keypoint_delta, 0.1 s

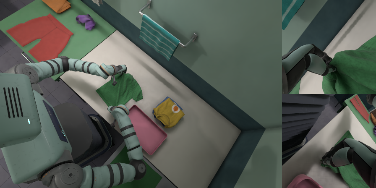R -81 1012 186, 15 98 -14, -72 21 67, 0, tips 12 34 105, 18 41 105, 3 40 106. L -27 947 455, 13 99 11, -75 17 -64, 0, tips 13 -30 105, 18 -43 106, 3 -42 106. Base. Camera 1037, 9 95 31, 100 -10 0

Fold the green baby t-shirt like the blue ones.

R500500500t507538476i496476485m502485491 L498497499506498505499500499t504462478i497525485m502513491 B500500500
